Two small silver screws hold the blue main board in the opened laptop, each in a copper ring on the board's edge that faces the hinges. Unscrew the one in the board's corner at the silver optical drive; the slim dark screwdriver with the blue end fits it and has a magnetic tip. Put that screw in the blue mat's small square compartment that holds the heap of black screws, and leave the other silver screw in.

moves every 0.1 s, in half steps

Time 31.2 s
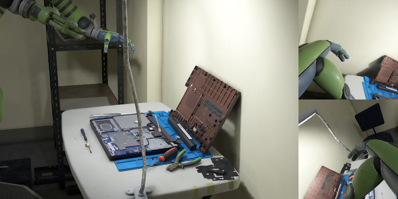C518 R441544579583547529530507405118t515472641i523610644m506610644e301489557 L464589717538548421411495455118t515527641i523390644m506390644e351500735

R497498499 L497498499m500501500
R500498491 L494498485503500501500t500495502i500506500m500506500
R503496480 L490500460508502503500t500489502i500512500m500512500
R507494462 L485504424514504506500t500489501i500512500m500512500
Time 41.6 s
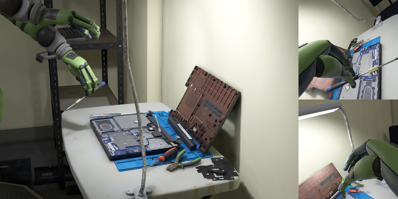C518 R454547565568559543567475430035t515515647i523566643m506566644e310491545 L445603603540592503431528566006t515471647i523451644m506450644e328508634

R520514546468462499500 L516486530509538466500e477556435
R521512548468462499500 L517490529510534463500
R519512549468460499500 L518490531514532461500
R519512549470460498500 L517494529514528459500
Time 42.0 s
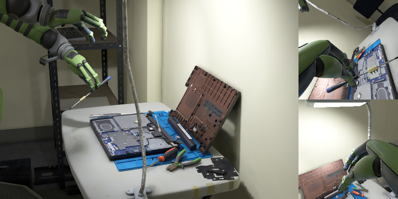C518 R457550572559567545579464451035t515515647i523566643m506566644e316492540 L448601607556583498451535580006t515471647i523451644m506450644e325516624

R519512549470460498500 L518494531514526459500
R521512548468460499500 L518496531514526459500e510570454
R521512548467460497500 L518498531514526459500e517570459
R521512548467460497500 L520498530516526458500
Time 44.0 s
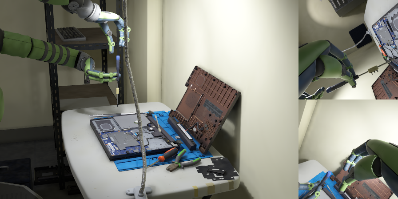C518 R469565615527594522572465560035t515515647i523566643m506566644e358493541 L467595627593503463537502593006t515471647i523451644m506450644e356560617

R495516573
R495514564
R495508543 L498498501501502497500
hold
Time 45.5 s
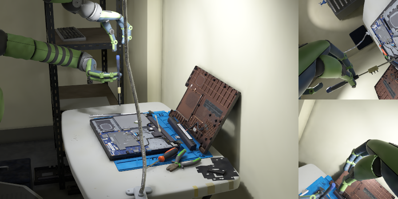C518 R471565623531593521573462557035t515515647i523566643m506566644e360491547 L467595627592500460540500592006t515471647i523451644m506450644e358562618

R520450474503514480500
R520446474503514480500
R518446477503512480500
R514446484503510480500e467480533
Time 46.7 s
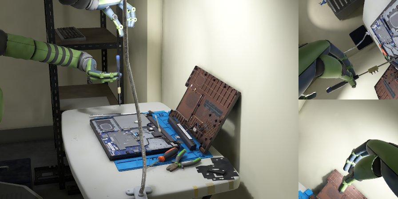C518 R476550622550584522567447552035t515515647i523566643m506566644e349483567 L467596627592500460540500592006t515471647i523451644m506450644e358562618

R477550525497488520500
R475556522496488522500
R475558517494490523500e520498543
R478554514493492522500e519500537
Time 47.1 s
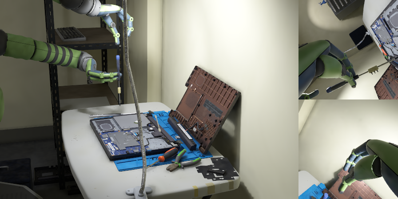C518 R473559625538589523569456557035t515515647i523566643m506566644e351482575 L467595627592500460540500592006t515471647i523451644m506450644e358562618

R480548508495494521500e519502528
R483540507497496515500e516502526
R487528505498498513500e513502520 Lt500489499i499505498
R490516503
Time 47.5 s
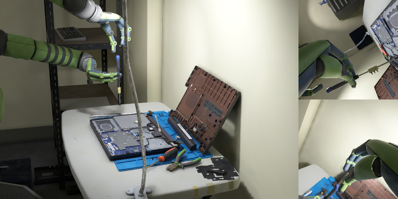C518 R470567626529593522572464560035t515515647i523566643m506566644e354482579 L467595627592500460540500592006t515471647i523451644m506450644e358562618

hold
hold
hold
R495510498503500496500
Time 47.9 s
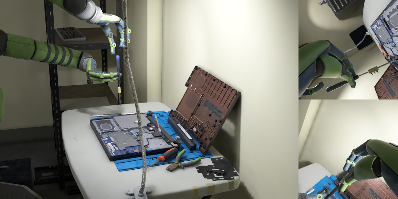C518 R469568626527594522572465560035t515515647i523566643m506566644e354482579 L467595627592500460540500592006t514471646i523451644m506450644e358562618

R491522496504500495500
R489540492508500494500
R489550492506500495500
R494556497504500495500
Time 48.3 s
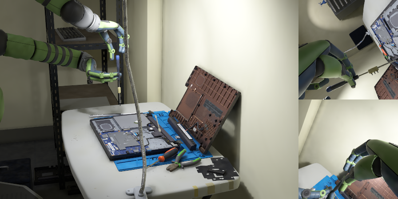C518 R468574625530592525571461559035t515516647i523566643m506566644e356483575 L467595627592500460540500592006t514471646i523451644m506450644e358562618

R497554499
R499546503501500497500
R498538501 Lt502489500
R499528503
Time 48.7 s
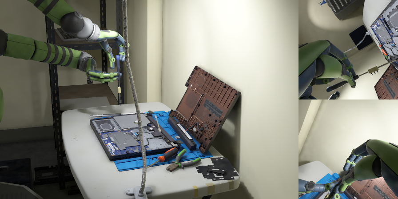C518 R468582625531592525570460558035t515516647i523566643m506566644e360484581 L467595627592500460540500592006t515471646i523451644m506450644e358562618

R498520501
hold
hold
hold
hold
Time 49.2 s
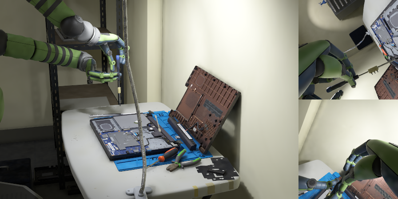C518 R468584625531591525570460558035t515516647i523566643m506566644e362484583 L467595627592500460540500592006t515471646i523451644m506450644e358562617

Rt500502500i500498500m500497500
Rt500508500i500493500m500492500
Rt500512499i500489500m500488500
Rt500503500i500496500m500497500
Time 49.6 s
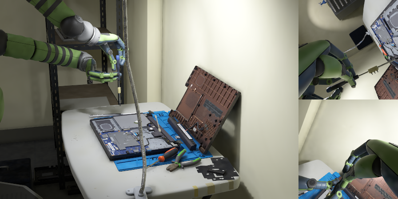C518 R468584625531592525570460558016t515525646i523557644m506556644e362484583 L467595627592500460540500592006t515471646i523451644m506450644e358562618

Rt500508500i500495499m500497499
Rt499503500i500498500m500497500
Ri500496500
Rt500506500i500497499m500499499
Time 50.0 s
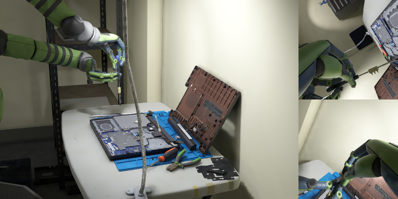C518 R468584625531592525570460558011t515528647i523554643m506554644e362484583 L467595627592500460540500592006t515471646i523451644m506450644e358562618

Rt501513499i499494497m499498498
Rm499497498
Rt501508500i499495498m500497499
Rt501507500i499494499m500495499
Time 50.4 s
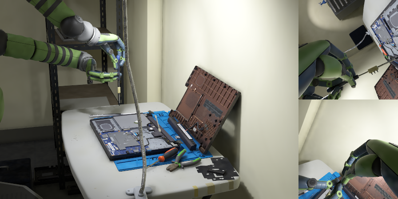C518 R468584625531592525570460558006t515532646i523553642m506554643e362484583 L467595627592500460540500592006t515471646i523451644m506450644e358562618

Rt501505500i499496500m500497500
Rt501504499m500496499
Rt500503499i500498499m500498499
Rt500502500i500499500
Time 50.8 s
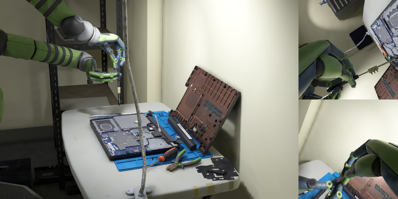C518 R468584625531592525570460558006t515532646i523552643m506554644e362484583 L467595627592500460540500592006t515471647i523451644m506450644e358562618

Rm500499500
Rt503516499i497485493m500486492
Rt503517499
Ri498488494
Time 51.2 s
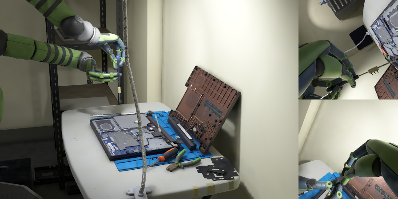C518 R468584625531591526570460558004t516531646i523549642m506551642e362484583 L467595627592500460540500592006t515471647i523451644m506450644e358562617

Ri498490495m499490494
Rt501517499
hold
hold
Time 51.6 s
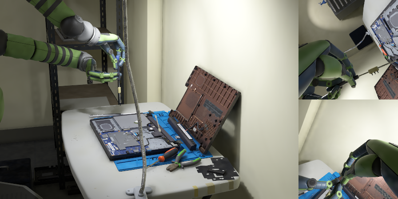C518 R468584625531592525570460558003t515532647i523549642m505550642e362484583 L467595627592500460540500592006t515471647i523451644m506450644e358562618

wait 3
Lt501495500i499503499m500502499
Lt500499500i500501500m500501500
Lt500501500i500499500m500499500
Lt500501500i500498500m500498500
Lt500502501i500497500m500497500
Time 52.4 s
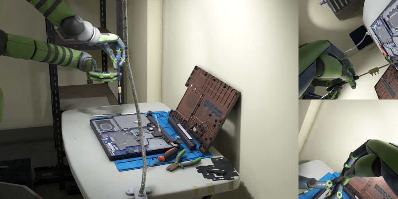C518 R468584625531592525570460559003t515532647i523549642m505550642e362484583 L467595627592500460540500592009t515473646i523450644m506448644e358562618

Lt500503500i500497500m500497500
Lt500509500i500490500m500490500
Li500490500
Lt500504500m500494499
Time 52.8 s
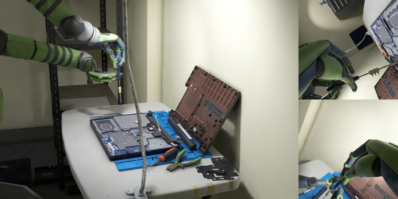C518 R468584625531592525570460558003t515532647i523549642m505550642e362484583 L467595627592500460540500592026t515481647i523440644m506439644e358562617

Lt500499500
hold
hold
L482496509
L464496517
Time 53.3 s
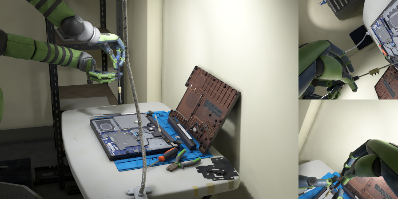C518 R468584625531592525570460558003t515532647i523549642m505550642e362484583 L467595628592500460540500592027t515480647i523438644m506438643e358562617

L440496527
R497498499 L425498533
R503498485498498501500 L419498535
R508500469498496501500 L420498537e481472494
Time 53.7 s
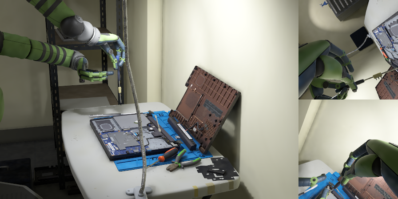C518 R468584625531592525570460559003t515532647i523549642m505550642e362484583 L458595632592500460540500592027t515480647i523438644m506438643e355560615

R518500443496494502500 L426498532e492428515
R527502418497492504500 L433498528e500394534
R535504398496490505500e543516500 L450498521e505400540
R539510389494490505500e553520506 L468498512e504436529
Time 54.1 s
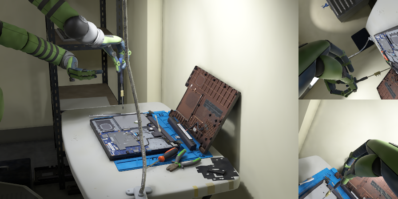C518 R472585614529592525568462562002t515532647i523549642m505550642e366486581 L446595637592500461539500592027t515480647i523438644m506438643e354548619

R536516400494490505500e558522512 L485498506
R531526421e559524514
R524532447
R518532470
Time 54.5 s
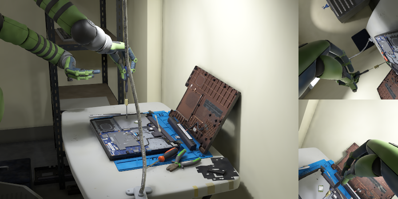C518 R478589599525594524567465566002t515532647i523549642m505550642e375489583 L444595637592500460540500592027t515480647i523438644m506438643e354544621

R512526485
R507520492
R505512497
R502506499
